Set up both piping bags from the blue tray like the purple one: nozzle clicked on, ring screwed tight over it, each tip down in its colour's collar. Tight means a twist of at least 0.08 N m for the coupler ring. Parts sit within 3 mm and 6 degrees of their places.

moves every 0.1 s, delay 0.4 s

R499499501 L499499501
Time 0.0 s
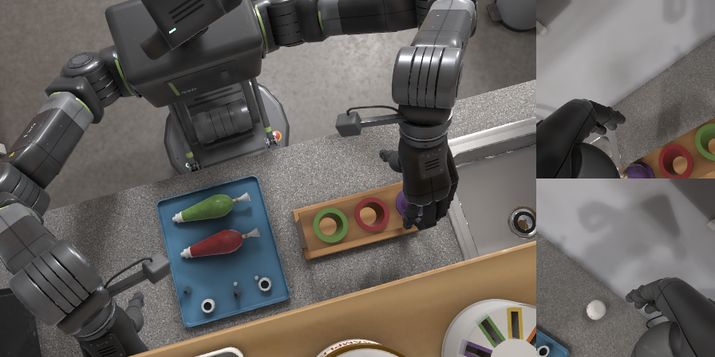C579 R454665221500600500533500405096t515488623i521606624m504606625r487607622l472604602e393667273 L551665278500600500467500595096t515512623i521394624m504394625r487393622l472396602e573662358

hold
Ri501500500r500489501l500498501
Ri502500500m501500500r500458494l502476507
Ri502500500m502500500r502437467l506446496
Rm502500500r503451448l507440468
Rl505463455
Rl501490466
Rl500500486
Rr500500495l500501494
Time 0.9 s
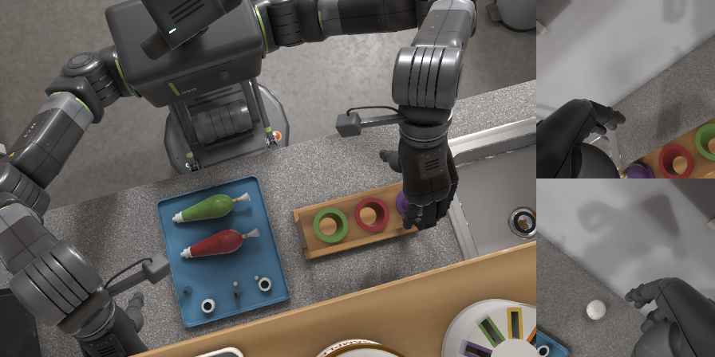C579 R454665221500600500533500405096t515488623i523605624m505606625r488561612l474575609e393667273 L551665278500600500467500595096t515512623i521394624m504394625r487393622l472396602e573662358

B495497497
B484491490
B472485482
B467482478
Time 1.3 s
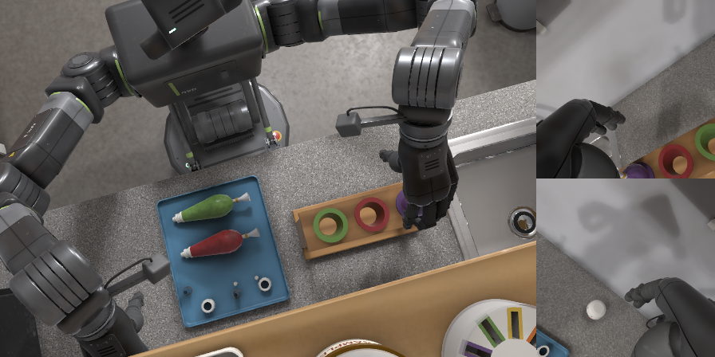C579 R454665221500600500533500405096t515488623i523606624m506606625r490540570l478538563e393667272 L551665278500600500467500595096t515512623i521394624m504394625r487393622l472396602e573662358

B471484482
B485491491
hold
hold
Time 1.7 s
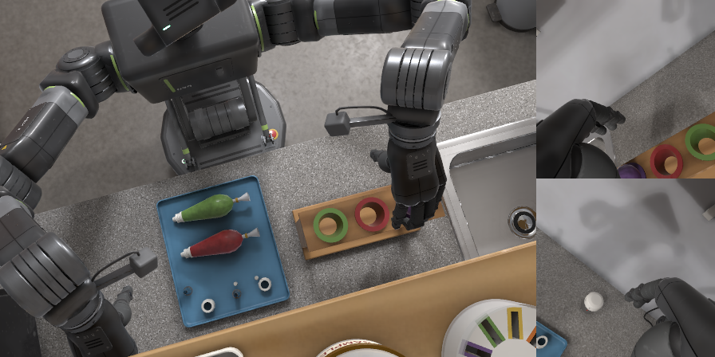C579 R446666225499600501530501405096t515488623i523606624m506606625r490540566l479539560e385667279 L544666279499600501470499595096t515512623i521394624m504394625r487393622l472396602e568662360

hold
hold
hold
hold
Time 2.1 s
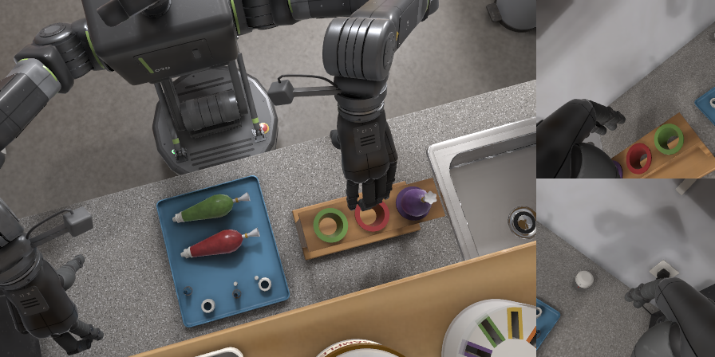C579 R432665233500600500527500404096t515488623i523606624m506606625r490540566l479539560e376667287 L532665284500600500473500596096t515512623i521394624m504394625r487393622l472396602e561662361

hold
hold
hold
hold
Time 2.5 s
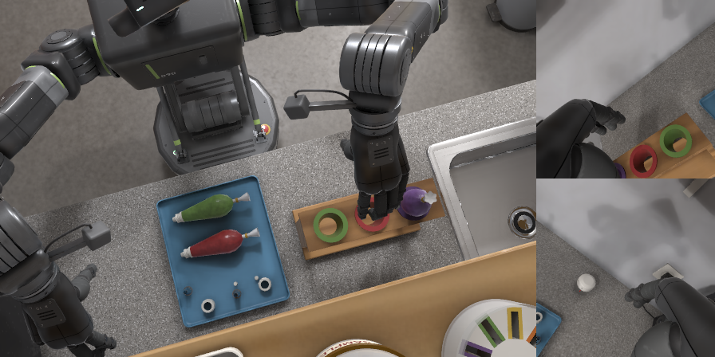C579 R434665231500600500527500404096t515488623i523606624m506606625r490540566l479539560e375667287 L534665283500600500473500596096t515512623i521394624m504394625r487393622l472396602e561662361

R505515502500498500500t500504501i500493501m500496500 L489506502500500499500t500496501i500504501m500504500r500505500l500503502
R511534501500497500500t500510501i500487501m500490500 L478515502500500498500t500490501i500510501m500510500r500510500l500507504
R516553498500495500500t500511501i501486501m500488500 L463528499501500496500t500489501i500512501m500512500r500512500l500509504
R519561496500495499500t500513500i501489500m500488500 L453537497501499495500t500487500i500512500m500512500r500512500l501509504
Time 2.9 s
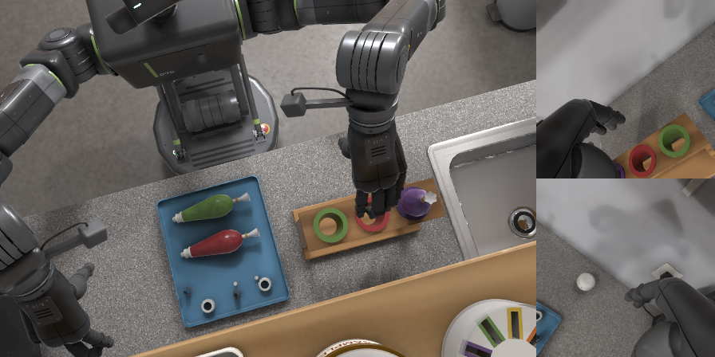C579 R434665231500600500527500404096t515488623i523606624m506606625r490540566l479539560e376667287 L533665283500600500473499596096t515512623i521394624m504394625r487393622l472396602e561662361

R521564497500494499500t500512500i500489500m500488500 L447542498502499494500t500492500i500506500m500507500r500506500e486494482
R522563498500494500500t500512500i500489500m500488500 L447542499502500494500t500487500i500506500r500506500l500505502e482492480
R522563498500494500500t500513500i500489500m500488500 L447541500501500494500t500498500i500501500m500502500r500502500l500505501e477491475
R521563499500494500500t500511500i500488500m500488500 L448542500501499495500t500495500i500502500m500502500r500504500e473492471
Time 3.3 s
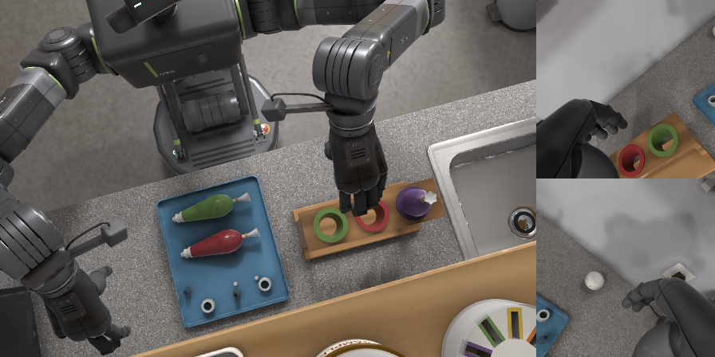C579 R439681231500600500532500405079t515499624i524591626m506595625r490540566l479539560e371678282 L523674282504600501473500596081t515501624i521406626m504405625r488405622l472404607e559662358

R517560499500495499500t500510500i500489500m500488500 L448541499501499495500t501478497i500512499m500508499e467493468
R512556499500497499500t500509500i500494500m500495500 L448542498502500495500t500501500i500501500m500502500e462495466
R506546499t500502500i500497500m500495500 L448543498502500495500i500498500m500501500e457497465
R503533500t500503500 L452543499501500495500
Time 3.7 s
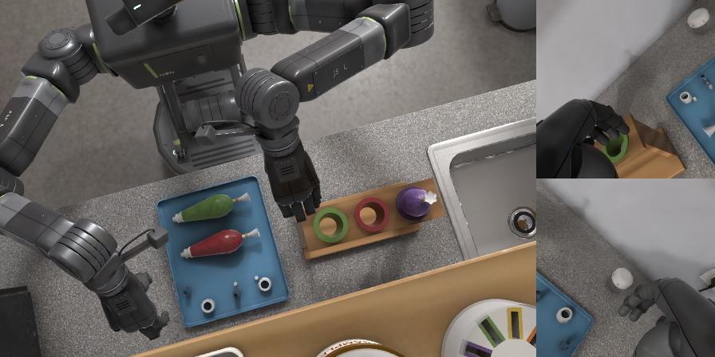C579 R448708230500600500539500408049t515514624i524577626m506580625r490540566l479539560e370691278 L502691281513599504472500596065t515491625i521412626m504411625r488411622l473411609e550658348

R501518502t500504499i500497499m500497499 L462544500500500496500
Rt501517496i499492498m500492497r500501498l500500498 L476544501500500498500
Rt500501500i500499500m500499500r500501500l501500500 L489535501
Rt501508498i499497499m500496499r500500498l500500499 L498524501500500500500
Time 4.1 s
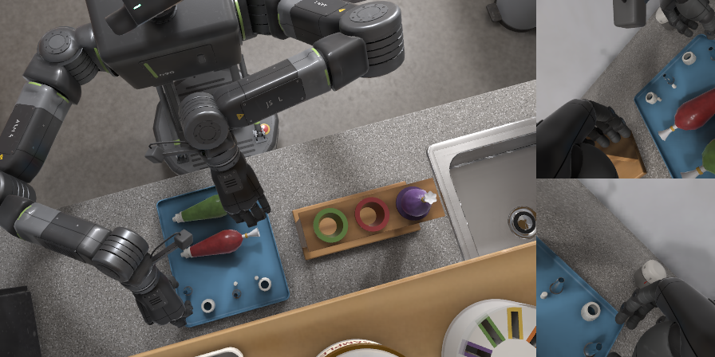C579 R453730229500600500543500410032t515522624i524569626m506571625r490540566l479539560e369701277 L481709279520598506471500596060t515489625i521415626m504414625r488414622l473412609e534657333

Rt499493502i500505501m500503502r500500501l500500501 L501511501
hold
Rm500503501
hold
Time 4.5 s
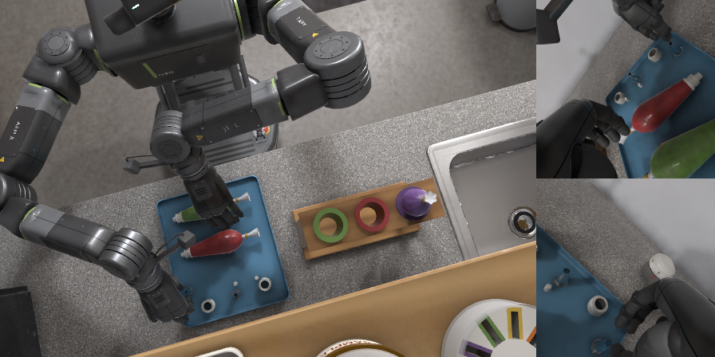C579 R453733229501600500543500410019t516531623i523564625m506566624r490540565l479539559e369701277 L472726279523597507471500596063t515492624i521414625m504414625r488414622l473412609e527662325

L501499501
hold
hold
R501498502 L501498502
